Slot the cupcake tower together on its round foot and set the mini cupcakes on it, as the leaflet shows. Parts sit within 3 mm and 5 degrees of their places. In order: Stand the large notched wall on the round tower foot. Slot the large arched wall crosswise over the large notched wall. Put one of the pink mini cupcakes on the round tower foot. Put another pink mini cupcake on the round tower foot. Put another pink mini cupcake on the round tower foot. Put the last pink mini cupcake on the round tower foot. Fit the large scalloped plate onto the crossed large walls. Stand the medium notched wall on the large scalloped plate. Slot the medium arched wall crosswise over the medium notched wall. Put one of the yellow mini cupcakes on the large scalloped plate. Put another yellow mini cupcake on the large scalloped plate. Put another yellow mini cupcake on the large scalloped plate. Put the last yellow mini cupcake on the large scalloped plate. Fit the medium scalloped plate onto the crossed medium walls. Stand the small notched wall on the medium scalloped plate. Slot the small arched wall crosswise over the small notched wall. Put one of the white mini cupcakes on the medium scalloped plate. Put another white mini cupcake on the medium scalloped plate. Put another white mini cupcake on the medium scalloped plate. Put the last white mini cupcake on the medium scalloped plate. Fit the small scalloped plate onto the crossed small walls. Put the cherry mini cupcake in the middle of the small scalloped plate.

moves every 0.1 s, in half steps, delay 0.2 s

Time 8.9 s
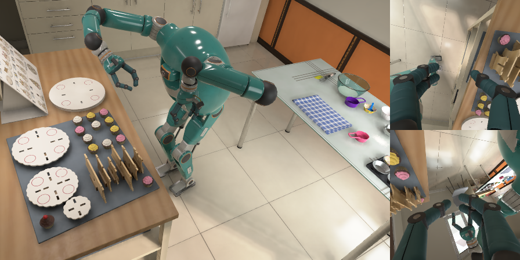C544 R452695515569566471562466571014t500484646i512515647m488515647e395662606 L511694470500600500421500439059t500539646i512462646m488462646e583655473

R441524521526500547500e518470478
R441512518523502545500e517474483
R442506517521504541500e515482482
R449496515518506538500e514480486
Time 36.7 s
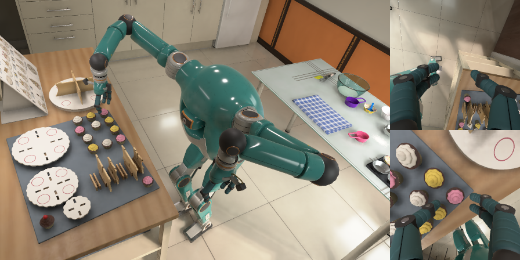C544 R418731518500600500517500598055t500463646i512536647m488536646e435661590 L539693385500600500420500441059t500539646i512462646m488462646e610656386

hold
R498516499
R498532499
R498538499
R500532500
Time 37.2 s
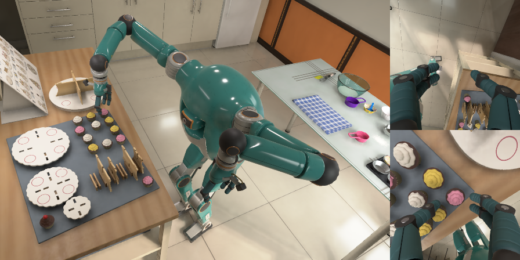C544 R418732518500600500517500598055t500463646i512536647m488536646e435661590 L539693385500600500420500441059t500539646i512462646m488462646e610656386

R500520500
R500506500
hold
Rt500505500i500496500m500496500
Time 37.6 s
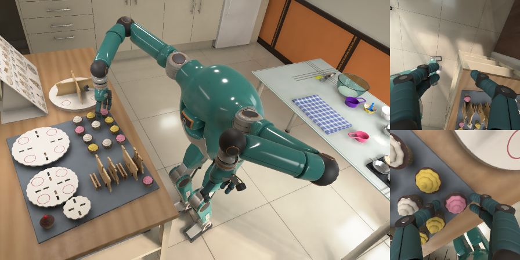C544 R418739517500600500517500599055t500463646i512536647m488536646e434663589 L539693385500600500420500441059t500539646i512462646m488462646e610656386

Rt500512500i500488500m500488500
Rt500512500i500488500
Rt500503499i500498499m500498500
Rt500503499i500499500m500499500
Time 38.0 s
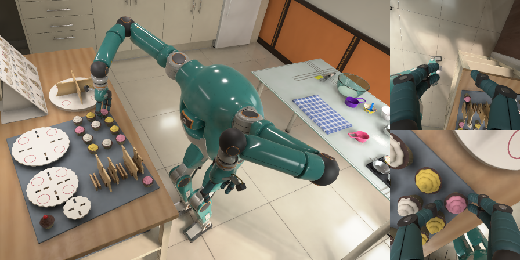C544 R418739518500600500517500598042t500470646i512529647m488529646e434663589 L539693385500600500420500441059t500539646i512462646m488462646e610656386

Rt500505498i500497499m500497499
Rt500504499
hold
Rt500503500
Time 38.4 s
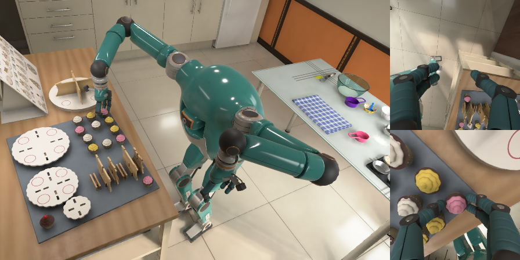C544 R418739518500600500517500598038t500473645i512528647m488528647e434663589 L539693385500600500420500441059t500539646i512462646m488462646e610656386

hold
hold
R497478503
R494460511
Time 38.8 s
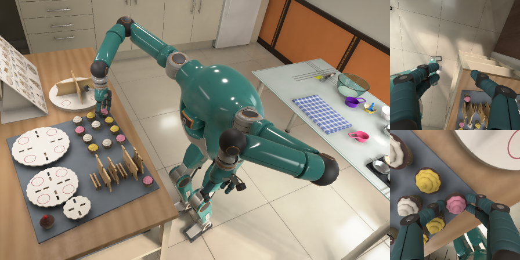C544 R418739518500600500517500598037t500473646i512527646m488527646e434663589 L539693385500600500420500441059t500539646i512462646m488462646e610656386

R478462536500506500500
R459476565500514500500
R450488583501518498500
R449492587501518498500
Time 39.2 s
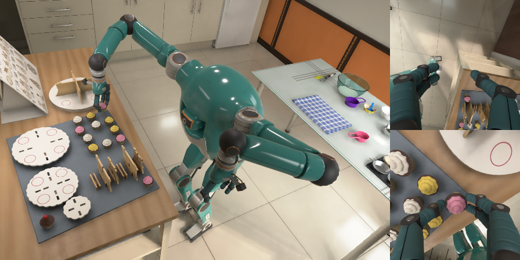C544 R415733521500600500519500598037t500473646i512527646m488527646e437661592 L539693385500600500420500441059t500539646i512462646m488462646e610656386

R450494583500516500500
R453496575502516501500
R466506557502512501500
R479514535500506500500
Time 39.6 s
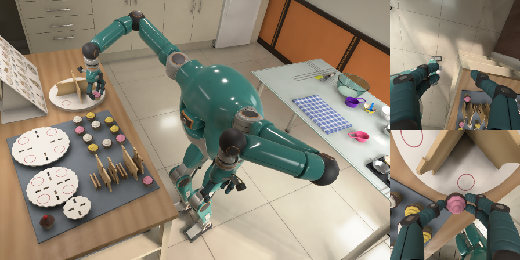C544 R403731541500600500533500594036t500473646i512527646m488527646e445659601 L539693385500600500420500441059t500539646i512462646m488462646e610656386

R490512515500502500500
hold
hold
hold
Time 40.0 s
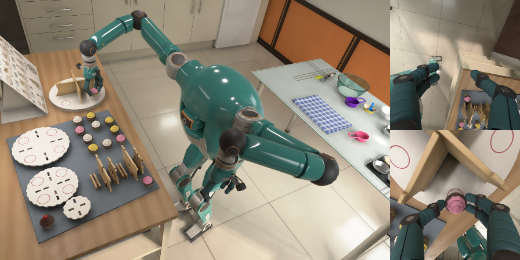C544 R399733547501600500537500593036t500473646i512526646m488527646e447659603 L539693385500600500420500441059t500539646i512462646m488462646e610656386

R501508498
R503516497
R503518497
R501516498
R500510500
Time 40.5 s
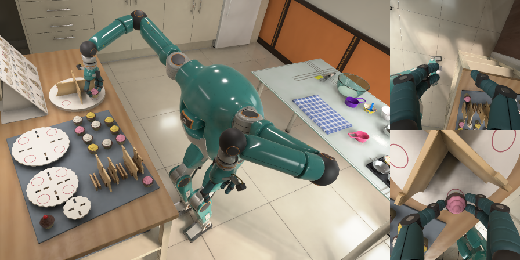C544 R400734547500600500537500593036t500473646i512526646m488527646e447659603 L539693385500600500420500441059t500539646i512462646m488462646e610656386

hold
hold
R499500502
R497500503
Rt500501500i500499500m500499500
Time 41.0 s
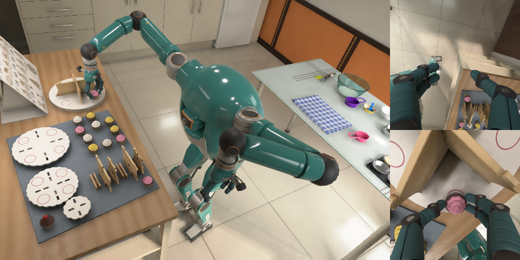C544 R400737547500600500537500593035t500474646i512526646m488527646e447659602 L539693385500600500420500441059t500539646i512462646m488462646e610656386

Rt500499500i500501500m500501500
Rt500498500i500503500m500502500
Rt500496500i500504500m500504500
Rt500495500i500505500m500505500
Rt500493500i500505500m500505500
hold
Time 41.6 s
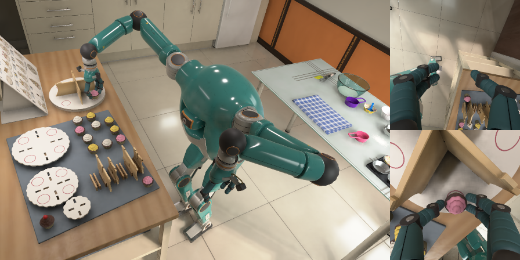C544 R399737547500600500537500593040t500471646i512529646m488528646e447659602 L539693385500600500420500441059t500539646i512462646m488462646e610656386

Rt500497500
hold
Ri500501500
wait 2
R500476500
R503452497t500498500i500502501m500503501
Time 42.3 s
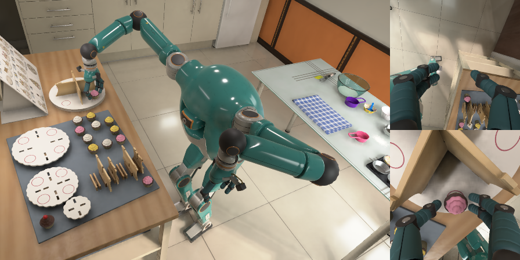C544 R399737547500600500537500593051t500465646i512533646m488533646e447659602 L539693385500600500420500441059t500539646i512462646m488462646e610656386

R515438479i500502501
R529440456i500502500m500502500
R542462434500498500500
R552488418500496500500
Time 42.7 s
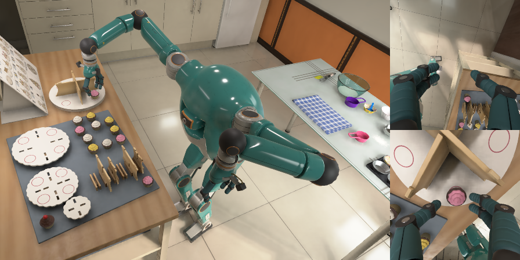C544 R401728546500600500537500593054t500464646i512535647m488535647e448658603 L539693385500600500420500441059t500539646i512462646m488462646e610656386

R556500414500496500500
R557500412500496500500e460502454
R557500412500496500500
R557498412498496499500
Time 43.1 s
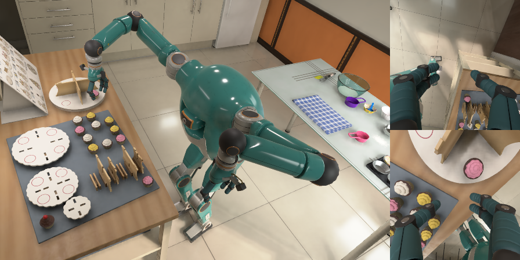C544 R411723529500600500535500594055t500463646i512536647m488536646e442659598 L539693385500600500420500441059t500539646i512462646m488462646e610656386

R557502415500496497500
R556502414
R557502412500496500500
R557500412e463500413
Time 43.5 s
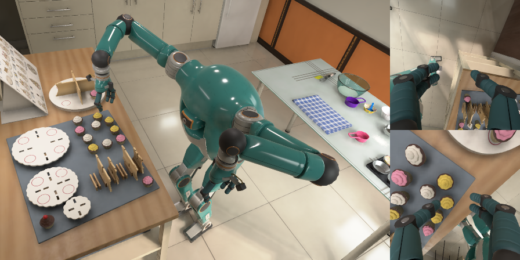C544 R423723511500600501532499595055t500463646i512536647m488536646e432660585 L539693385500600500420500441059t500539646i512462646m488462646e610656386

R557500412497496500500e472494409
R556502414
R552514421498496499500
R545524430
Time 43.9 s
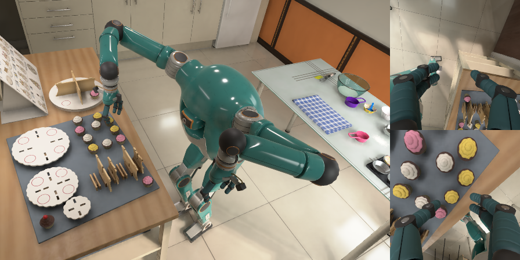C544 R435723492499600500530500595055t500463646i512536647m488536646e424660566 L539693385500600500420500441059t500539646i512462646m488462646e610656386

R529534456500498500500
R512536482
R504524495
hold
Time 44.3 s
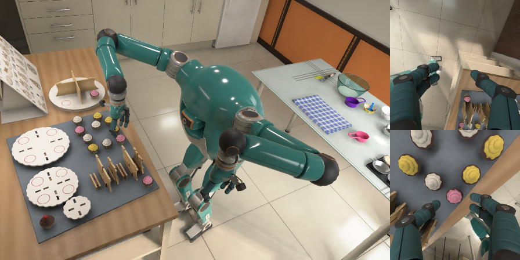C544 R445728478500600501528500596055t500463646i512536647m488536646e421662549 L539693385500600500420500441059t500539646i512462646m488462646e610656386

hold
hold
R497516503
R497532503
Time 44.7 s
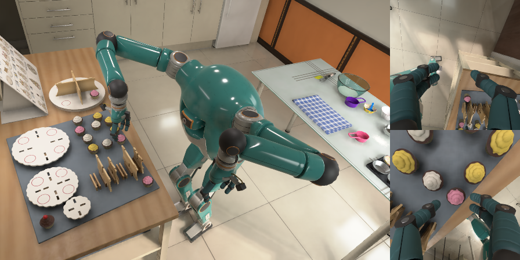C544 R445731477499600500528500596055t500463646i512536647m488536646e421664548 L539693385500600500420500441059t500539646i512462646m488462646e610656386

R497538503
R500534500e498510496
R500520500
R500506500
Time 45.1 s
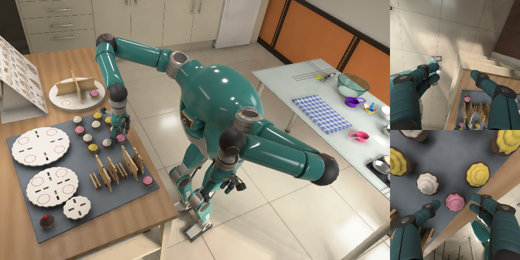C544 R445737478500600500528500596055t500463646i512536647m488536646e420667548 L538693385500600500420500441059t500539646i512462646m488462646e610656386

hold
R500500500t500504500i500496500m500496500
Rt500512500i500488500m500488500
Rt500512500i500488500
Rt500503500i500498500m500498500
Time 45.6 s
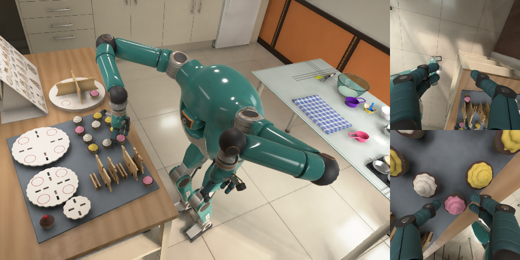C544 R445739478500600500528500596052t500465646i512534647m488534646e420667547 L539693385500600500420500441059t500539646i512462646m488462646e610656386

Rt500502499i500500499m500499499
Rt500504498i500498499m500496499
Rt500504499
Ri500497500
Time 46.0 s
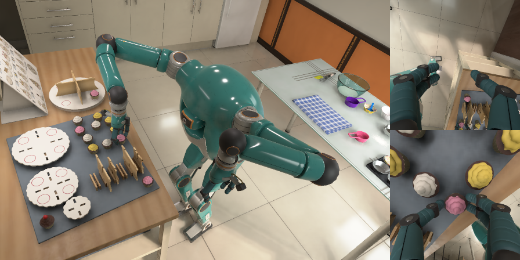C544 R445739478500600500528500596039t500472646i512528646m488529646e420667547 L539693385500600500420500441059t500539646i512462646m488462646e610656386

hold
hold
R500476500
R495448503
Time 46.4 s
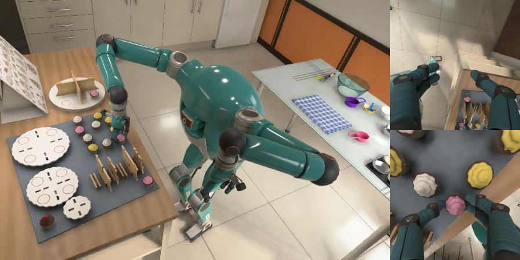C544 R445739478500600500528500596037t500472645i512526646m488527646e420667547 L539693385500600500420500441059t500539646i512462646m488462646e610656386

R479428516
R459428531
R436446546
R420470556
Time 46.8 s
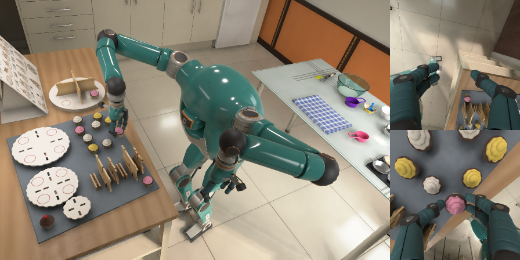C544 R442728480499600500528500596037t500473645i512526646m488527646e421663551 L539693385500600500420500441059t500539646i512462646m488462646e610656386

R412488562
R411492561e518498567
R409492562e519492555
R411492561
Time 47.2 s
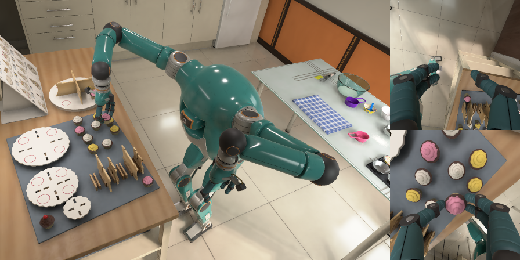C544 R425722492500600500528500596036t500473645i512526646m488527646e424661565 L539693385500600500420500441059t500539646i512462646m488462646e610656386

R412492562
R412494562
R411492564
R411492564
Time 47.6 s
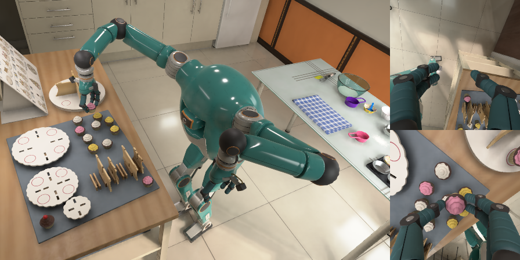C544 R406720505500600500528500596036t500473645i512526646m488527646e428660576 L539693385500600500420500441059t500539646i512462646m488462646e610656386

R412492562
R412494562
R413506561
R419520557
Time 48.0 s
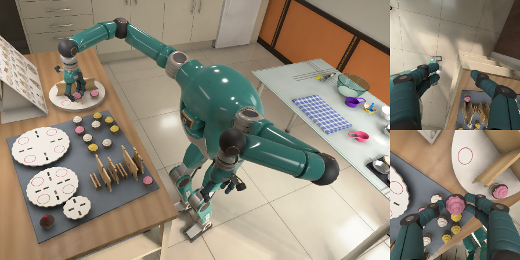C544 R389719517500600500528500596036t500473645i512526646m488527646e429661580 L539693385500600500420500441059t500539646i512462646m488462646e610656386

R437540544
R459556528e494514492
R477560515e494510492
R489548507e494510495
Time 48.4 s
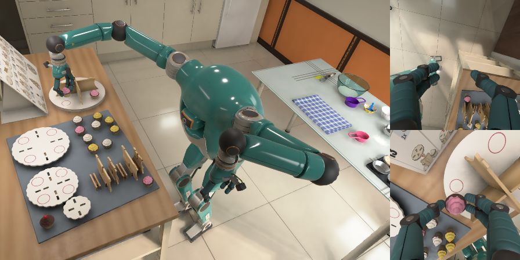C544 R371724530501600500528500596036t500473645i512526646m488527646e428664579 L538693385500600500420500441059t500539646i512462646m488462646e610656386

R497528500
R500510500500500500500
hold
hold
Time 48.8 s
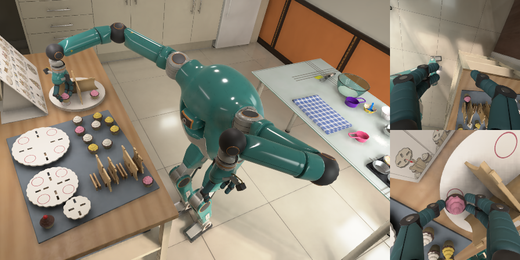C544 R369733531500600500528500596036t500473645i512526646m488527646e427667578 L539693385500600500420500441059t500539646i512462646m488462646e610656386

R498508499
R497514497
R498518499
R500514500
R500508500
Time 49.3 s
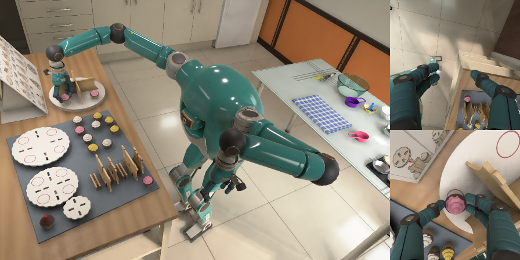C544 R369735531500600500528500596036t500473645i512526646m488527646e427667578 L539693385500600500420500441059t500539646i512462646m488462646e610656386

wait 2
R500502500t500501500m500499500
Rt500499500i500500501m500499500
Rt500498500i500502500m500502500
Rt500497500i500503500m500503500
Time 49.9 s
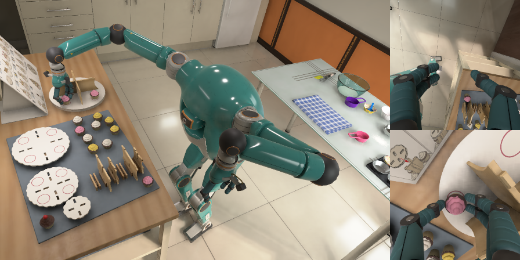C544 R369737531500600500528500596036t500473645i512526646m488527646e427668577 L539693385500600500420500441059t500539646i512462646m488462646e610656386

Rt500496500i500505500m500505500
Rt500494500i500507500m500506500
Rm500504500
hold
Rm500501500
hold
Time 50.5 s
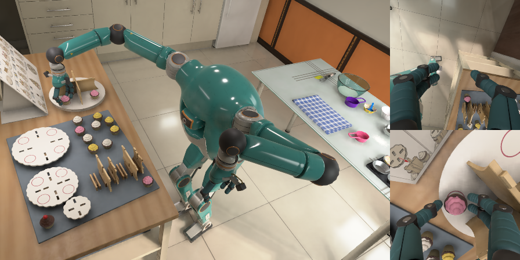C544 R369737531500600500528500596049t500467645i512532647m488533646e427668577 L539693385500600500420500441059t500539646i512462646m488462646e610656386

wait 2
R500474500
R503446497t500497500i500502500m500503500
R514424486
R531420471t500498500i500502500m500502500
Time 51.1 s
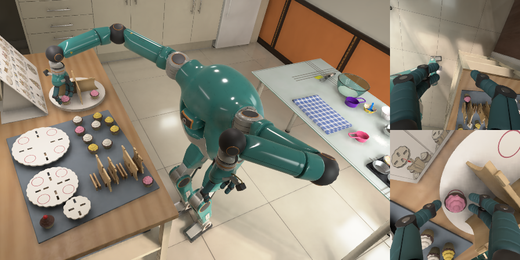C544 R369733531500600500528500596051t500465645i512534647m488533646e427667577 L538693385500600500420500441059t500539646i512462646m488462646e610656386

R552440452
R568466437
R576484428
R578490424
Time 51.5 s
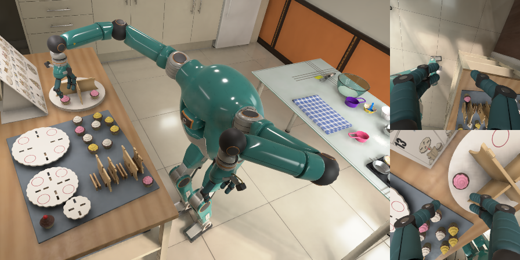C544 R377719523500600500528500596055t500463645i512536647m488536646e428663578 L539693385500600500420500441059t500539646i512462646m488462646e610656386

R578494424e494492479
R578496424e491488470
R580494426
R581494424
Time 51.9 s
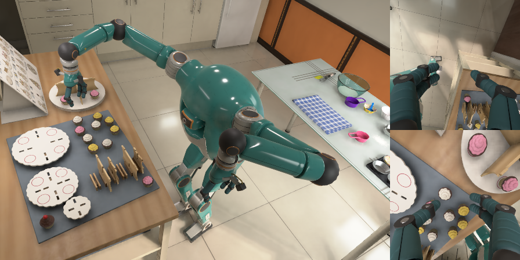C544 R394717507500600500528500596055t500463645i512536647m488536646e427661575 L539693385500600500420500441059t500539646i512462646m488462646e610656386

R578494424
R578496424
R580494426
R580492426e492488434
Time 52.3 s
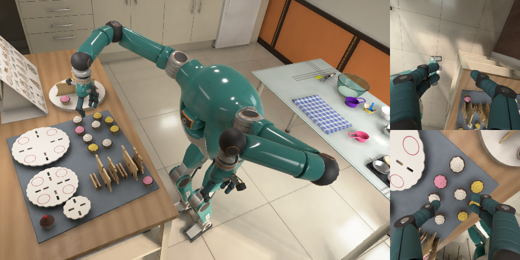C544 R411716491500600500528500596055t500463645i512536647m488536646e424660566 L539693385500600500420500441059t500539646i512462646m488462646e610656386

R580494426e495486431
R578494424e499488423
R578494424
R580496426
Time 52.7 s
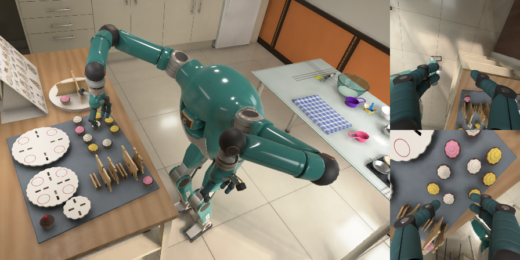C544 R428714475500600500528500596055t500463645i512536647m488536646e422658552 L539693385500600500420500441059t500539646i512462646m488462646e610656386

R580494426
R580494426
R578492424
R577494426e532488412
